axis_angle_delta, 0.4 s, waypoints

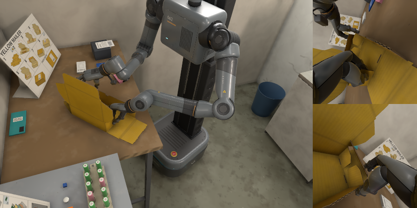R 530 -242 880, 16 -31 -94, 82 -49 30, 69, tips 17 9 126, 28 94 127, 6 94 125, -13 40 64. L 544 4 832, 52 -2 -85, -14 98 -11, 0, tips 15 -40 122, 24 -53 125, 6 -53 124, -13 -54 120. Base. Camera 908 673 1743, -48 -49 -72, -75 66 5

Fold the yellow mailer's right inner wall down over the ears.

right position: -0.2 0.9 -0.1; rotation: -0.39 -0.69 0.61 6.1; gripper: 5.8; thumb: 0.0 0.3 -0.1; index: -0.1 -0.8 -0.1; middle: 0.0 -0.4 0.0; ring: 0.0 0.0 -0.5
left position: -0.1 0.3 -1.1; rotation: 0.37 0.93 0.01 1.2; thumb: 0.5 -2.3 -1.0; index: -0.2 2.1 -1.0; middle: 0.0 0.7 -0.3; ring: 0.0 0.0 0.0
base: 0.0 0.0 0.0
